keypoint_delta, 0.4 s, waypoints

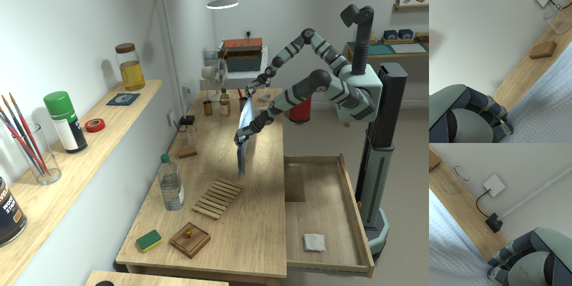R 138 870 1850, -19 98 4, -97 -19 17, 0, tips 12 39 102, 18 48 106, 2 47 105, -10 42 102. L 44 872 1313, -18 98 3, 97 18 -18, 0, tips 13 -40 101, 18 -51 105, 3 -48 105, -10 -44 102. Base. Camera 1858, -6 54 84, 99 10 0

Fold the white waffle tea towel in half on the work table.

R536532493490498502490496501t506528481i499477488m502489494r500500500 L535531493495499500487496502t505474482i498522489m501510495r500500500
